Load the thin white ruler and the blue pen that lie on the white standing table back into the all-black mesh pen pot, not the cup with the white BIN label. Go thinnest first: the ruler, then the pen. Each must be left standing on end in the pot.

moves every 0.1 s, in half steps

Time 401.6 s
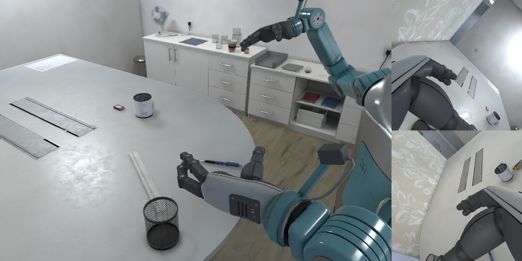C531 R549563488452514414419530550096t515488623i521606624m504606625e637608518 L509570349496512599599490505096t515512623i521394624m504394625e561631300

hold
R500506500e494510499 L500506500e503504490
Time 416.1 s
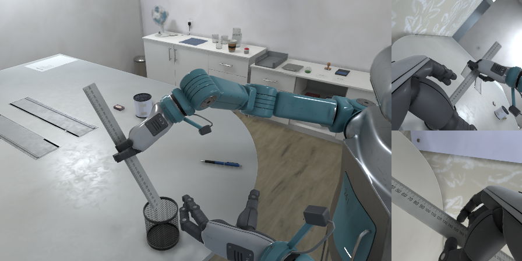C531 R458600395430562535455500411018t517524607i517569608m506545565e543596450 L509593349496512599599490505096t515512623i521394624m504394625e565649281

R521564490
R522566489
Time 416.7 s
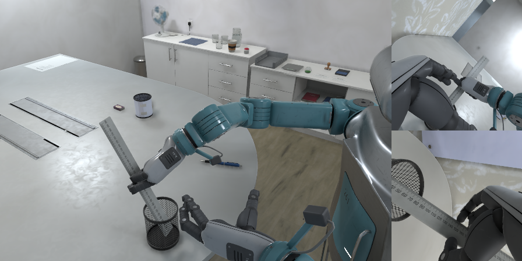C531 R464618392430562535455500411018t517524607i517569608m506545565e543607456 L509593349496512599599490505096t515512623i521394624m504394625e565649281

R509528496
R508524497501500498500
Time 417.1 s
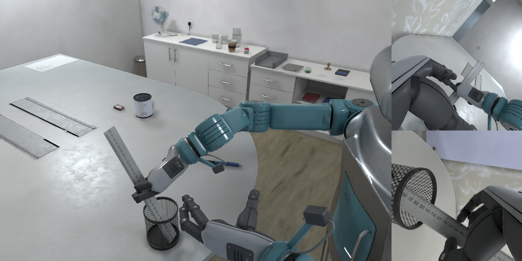C531 R466623391431563536455500411018t517524607i517569608m506545565e543610456 L509593349496512599599490505096t515512623i521394624m504394625e565649281

hold
hold
Rt499501499i500498499
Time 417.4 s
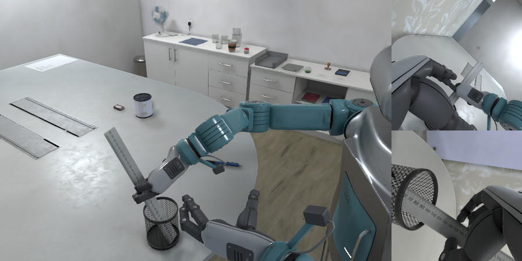C531 R466623391431563536455500411018t517524607i517569608m506545565e543611456 L509593349496512599599490505096t515512623i521394624m504394625e565649281

Rt500501500i500499500
Rt500499500i500501500
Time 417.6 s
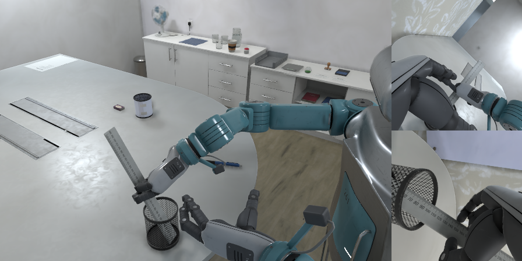C531 R466623391431563536455500411018t517524607i517569608m506545565e543611456 L509593349496512599599490505096t515512623i521394624m504394625e565649281

Rt500498500i500502500
Rt500497500i500503500
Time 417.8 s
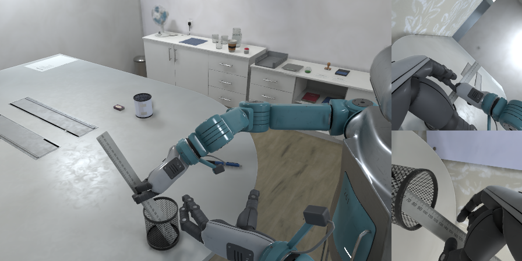C531 R466623391431563536455500411020t517522607i517570608m506545565e543611456 L509593349496512599599490505096t515512623i521394624m504394625e565649281

Rt499495500i499506500m500499504
Rm500499507
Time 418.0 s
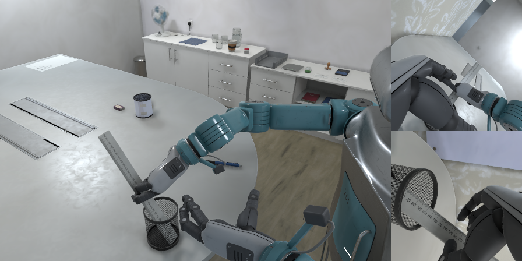C531 R466623391431563536455500411025t516519607i517574608m506544567e543611456 L509593349496512599599490505096t515512623i521394624m504394625e565649281

Rm500499507
Rm500500505
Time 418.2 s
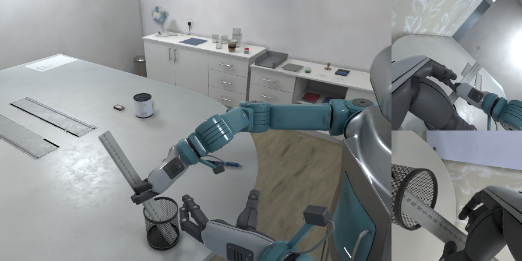C531 R466623391431563536455500411027t516518607i516576608m506543571e543611456 L509593349496512599599490505096t515512623i521394624m504394625e565649281

Rm500500503
Rm500500502
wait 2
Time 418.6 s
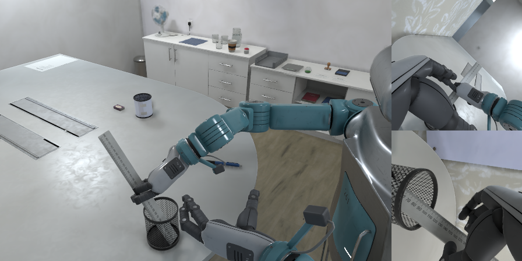C531 R466623391431563536455500411027t516518607i516576608m506543574e543611456 L509593349496512599599490505096t515512623i521394624m504394625e565649281

R507484499
R520466501e501476507
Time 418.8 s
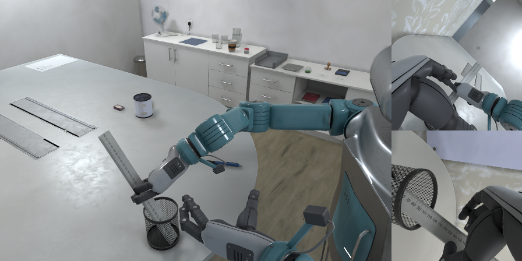C531 R467622391431563536455500411027t516518607i516576608m506543574e543610456 L509593349496512599599490505096t515512623i521394624m504394625e565649281

R534454513497500494500
R543452531493498487500
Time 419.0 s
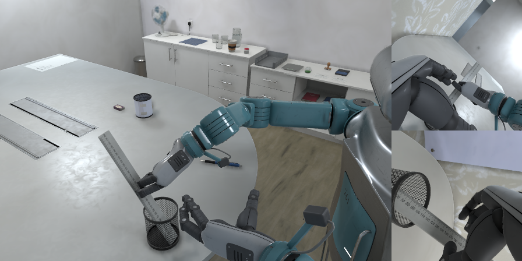C531 R470617392432564535455500411027t516518607i516576608m506543574e543607458 L509593349496512599599490505096t515512623i521394624m504394625e566649281

R546462551490494477500
R547476565486494470500
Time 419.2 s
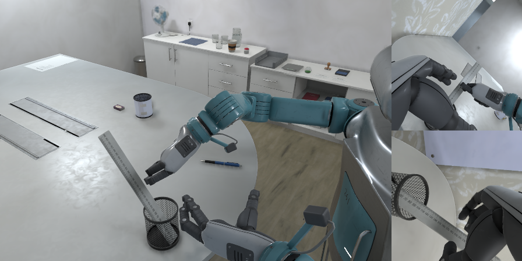C531 R475613397436570531457500410027t516518607i516576608m506543574e544605464 L509593349496512599599490505096t515512623i521394624m504394625e566649281

R548488577484494465500
R549498584483492462500
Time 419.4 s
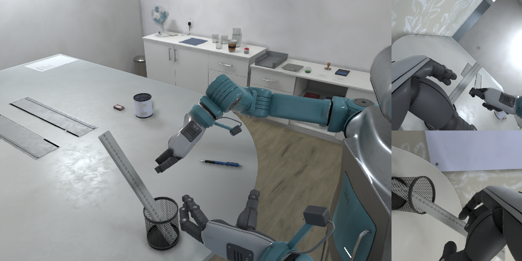C531 R481612404444579525459500409027t516518607i516576608m506543574e546605471 L509593349496512599599490505096t515512623i521394624m504394625e566649281

R548508590485492463500
R548516595485492463500
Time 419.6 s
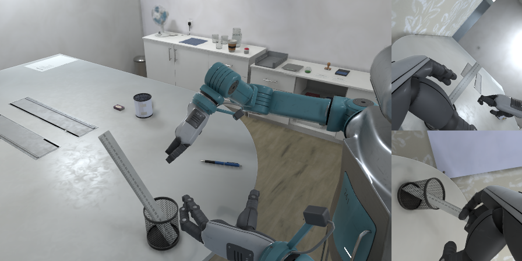C531 R486613413455587519462500408027t516518607i516576608m506543574e549607478 L509593349496512599599490505096t515512623i521394624m504394625e566649281

R546524598485494463500
R545530600487494464500
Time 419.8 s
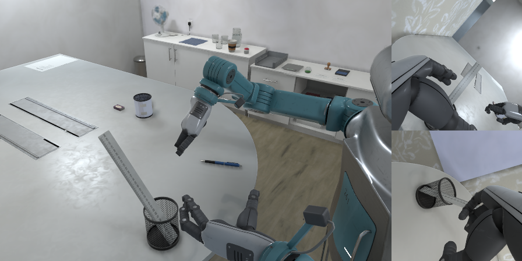C531 R492616423466593513464500407027t516518607i516576608m506543574e552610486 L509593349496512599599490505096t515512623i521394624m504394625e566649281

R543536599487492464500e542520562
R542540598488492462500
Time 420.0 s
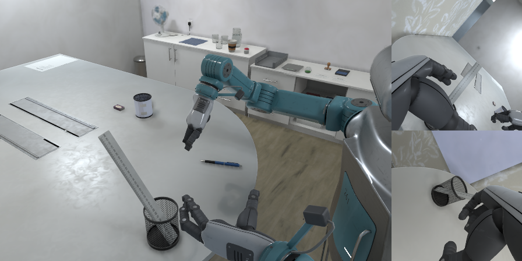C531 R497619434478597508467500406027t516518607i516576608m506543574e557612492 L509593349496512599599490505096t515512623i521394624m504394625e566649281

R538544596488494462500
R535550590488494462500
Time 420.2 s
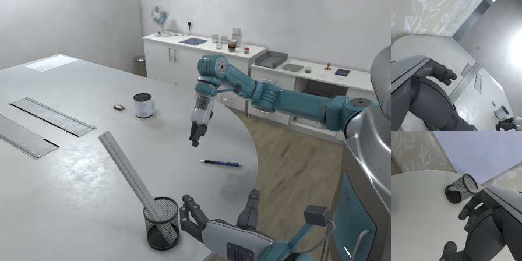C531 R502624444491600503469500405027t516518607i516576608m506543574e561615497 L509593349496512599599490505096t515512623i521394624m504394625e566649281

R530552581490492463500
R526552572492492464500
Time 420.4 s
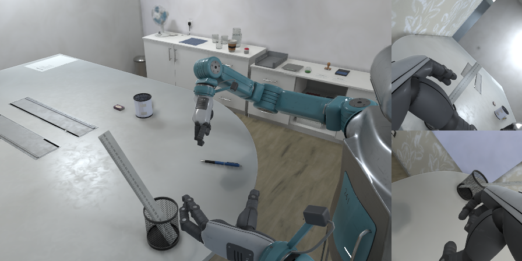C531 R506630452504600498472500404027t516518607i516576608m506543574e564617500 L509593349496512599599490505096t515512623i521394624m504394625e566649281

R521554560492494467500
R517554549493496474500
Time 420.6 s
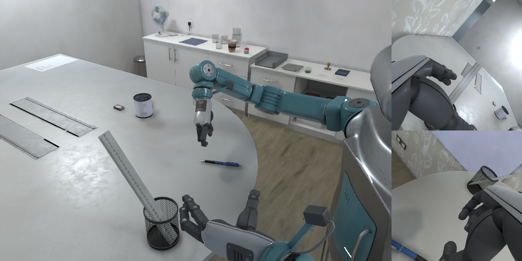C531 R509635459517598495474500403027t516518607i516576608m506543574e565619501 L509593349496512599599490505096t515512623i521394624m504394625e566649281

R512550533498496483500
R506544519500498491500
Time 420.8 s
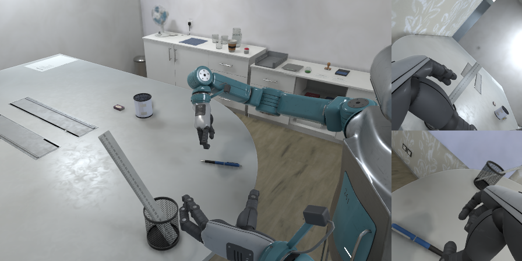C531 R511641463523597494476499403027t516518607i516576608m506543574e566621501 L509593349496512599599490505096t515512623i521394624m504394625e566649281

R503528508500500496500
hold
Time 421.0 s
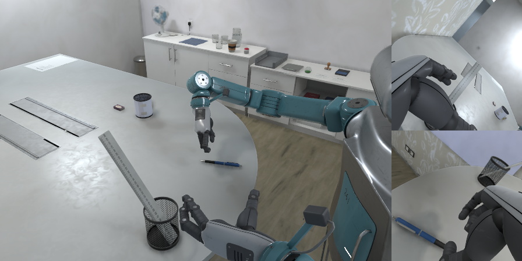C531 R511644464525597494476500403027t516518607i516576608m506543574e567623502 L509593349496512599599490505096t515512623i521394624m504394625e566649281

hold
hold
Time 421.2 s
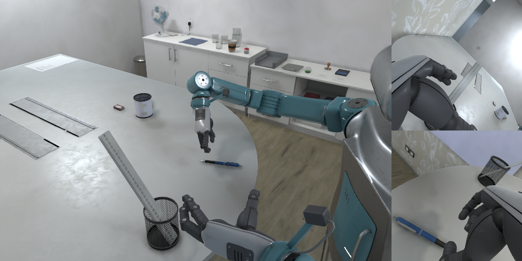C531 R511644464525597494476500403027t516518607i516576608m506543574e567623502 L509593349496512599599490505096t515512623i521394624m504394625e566649281

R498528499t501505500i501495500
R498554499
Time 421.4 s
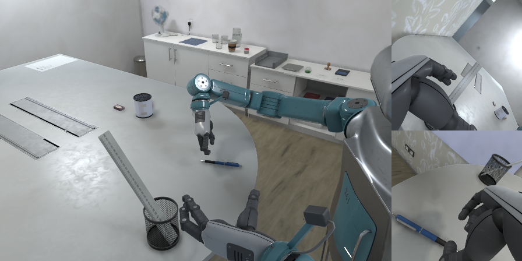C531 R511648464525597494476500403024t516520607i517573608m506543574e567623502 L509593349496512599599490505096t515512623i521394624m504394625e566649281

R499560502i500495500
R499548502t500502500i500495500
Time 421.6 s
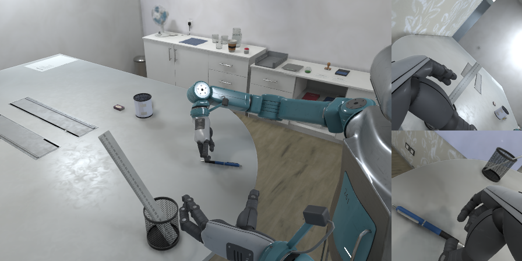C531 R511654464525596494476500403020t517522607i517571608m506543574e568626502 L509593349496512599599490505096t515512623i521394624m504394625e566649281

R502538501
R500530500t500499500
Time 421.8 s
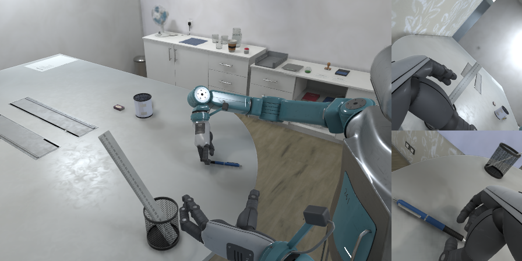C531 R511658464525597494476500403018t517523607i517568608m506543574e569628502 L509593349496512599599490505096t515512623i521394624m504394625e566649281

R500524500t500500499i501497499
R500520500t500501500i500500499
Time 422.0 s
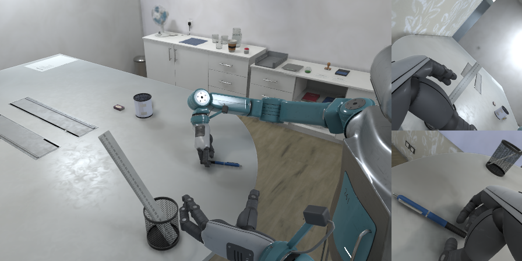C531 R511660464525597494476500403017t517523606i518567608m506543574e569629502 L509593349496512599599490505096t515512623i521394624m504394625e566649281

Rt500501500i500499500
Rt500502499i500498499m500500499
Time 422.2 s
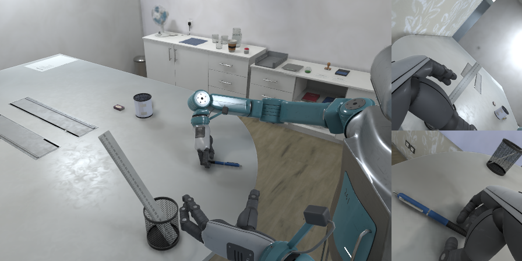C531 R511661464525597494476500403016t517524606i517567607m506543574e569630502 L509593349496512599599490505096t515512623i521394624m504394625e566649281

Rt500504499i500495499m500500497
Rt501505499i501495498
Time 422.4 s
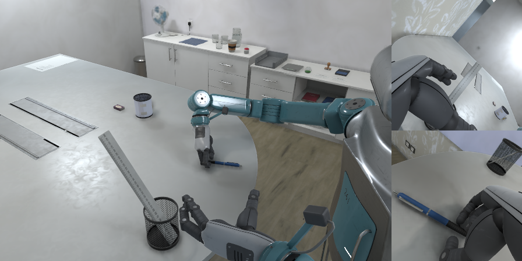C531 R511661464525597494476500403013t517526605i518564607m506543572e569630502 L509593349496512599599490505096t515512623i521394624m504394625e566649281

R500502500t500502500i499503501m500500502
R500504500t500500501m500500502
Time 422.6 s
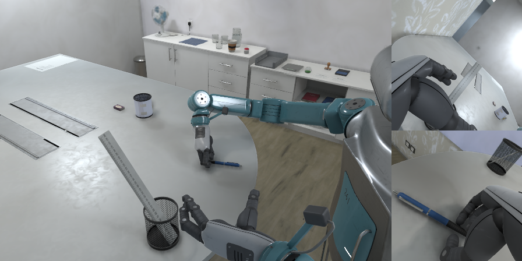C531 R511661464525597494476500403011t517528605i518565607m506543573e569630502 L509593349496512599599490505096t515512623i521394624m504394625e566649281

R500506500i499504501m500500502
Rt500499502m500500501
R500508500t500498502i500502501
hold
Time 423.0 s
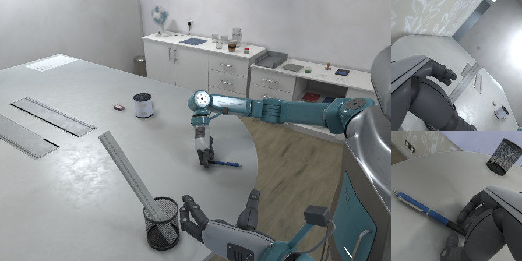C531 R511661464525597494476500403013t518527606i518567607m506543574e569630502 L509593349496512599599490505096t515512623i521394624m504394625e566649281

Rt500498502
Rt500501502i500498501
Rt500504501i500496501
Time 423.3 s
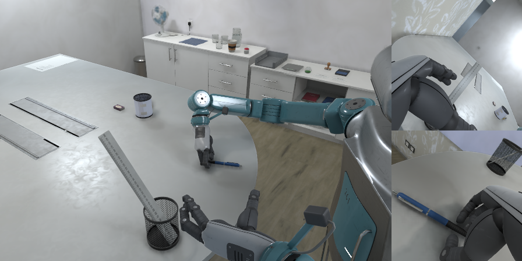C531 R511661464525597494476500403012t518528606i518566608m506543574e569630501 L509593349496512599599490505096t515512623i521394624m504394625e566649281

hold
Rt500504500i500495500
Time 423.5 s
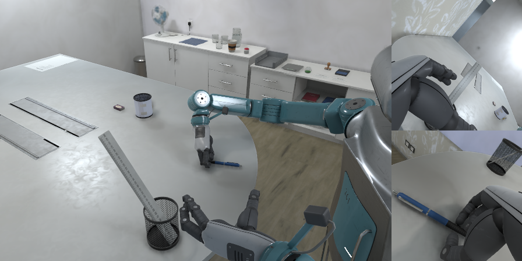C531 R511661464525597494476500403009t518530606i518564608m506543574e569630501 L509593349496512599599490505096t515512623i521394624m504394625e566649281

Ri501495500
Ri501495500
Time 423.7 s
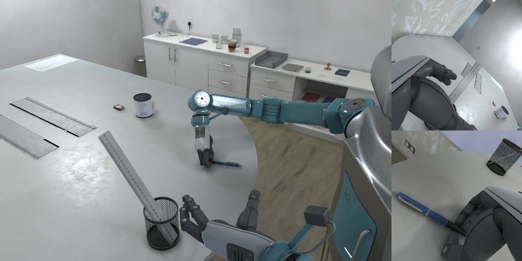C531 R511661464525597494476500403005t518532606i518561607m506543574e569630502 L509593349496512599599490505096t515512623i521394624m504394625e566649281

Rt499502500i500495500
Rt499503501i500496501
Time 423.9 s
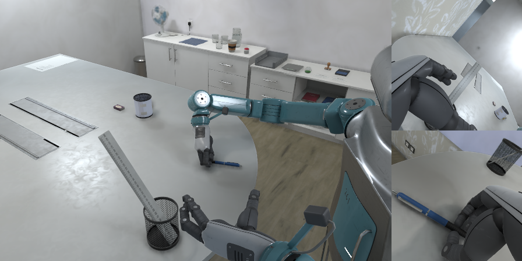C531 R511661464525597494476500403003t518533605i518558607m506543574e569630502 L509593349496512599599490505096t515512623i521394624m504394625e566649281

Ri500496501
Rt500503501i501496501
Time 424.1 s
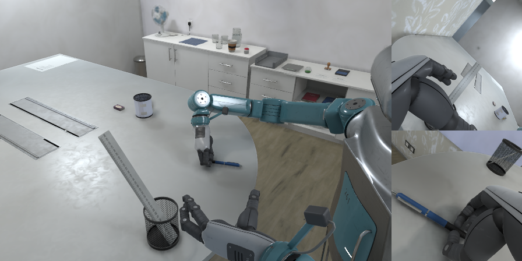C531 R511661464525597493476500403001t518534606i519556608m506543574e569630502 L509593349496512599599490505096t515512623i521394624m504394625e566649281

Rt500500501i500499500
Rt500501499i500499499m500500499
